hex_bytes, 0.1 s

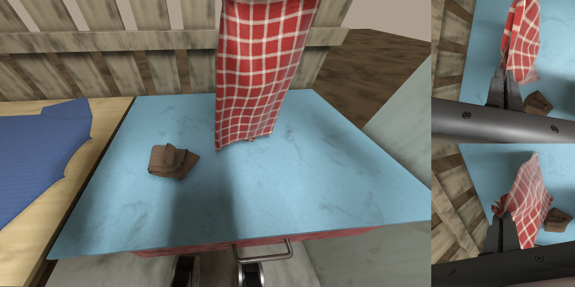R 155 -9 365, -16 91 39, 8 41 -91, 3. L 25 -11 354, 31 86 41, 8 40 -91, 2. Base. Head 3 46. Camera 504, 0 72 70, 100 0 0

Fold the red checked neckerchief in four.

800800800800800800F69800800800800800800FE5800800800800800
